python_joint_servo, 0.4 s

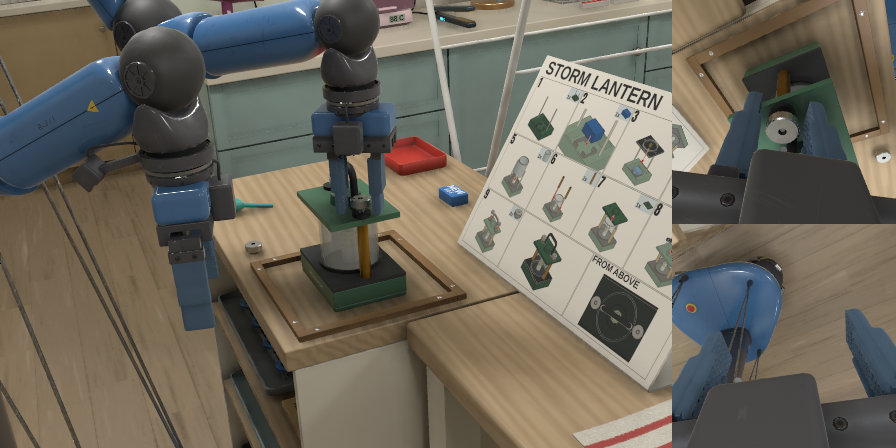R joints 27 -13 128 0 -114 -27, 312 -334 160, 1 0 -100, 0 -100 0, 94. L joints -38 30 70 0 -100 -71, 499 -117 147, 0 0 -100, -95 33 0, 35. Torso joints 841. Base. Camera 404 -1068 539, 6 91 -40, 99 -10 -8
right.servo_j([0.473, -0.228, 2.233, 0.001, -1.993, -0.475])
right.gripper.move(0.094)
left.servo_j([-0.671, 0.532, 1.215, -0.001, -1.747, -1.232])
left.gripper.move(0.035)
torso.move(0.841)
base.move(0.000, 0.000, 0.000)

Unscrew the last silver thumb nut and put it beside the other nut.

right.servo_j([0.473, -0.227, 2.231, 0.001, -1.993, -0.475])
left.servo_j([-0.670, 0.530, 1.217, 0.000, -1.749, -1.314])
left.gripper.move(0.015)
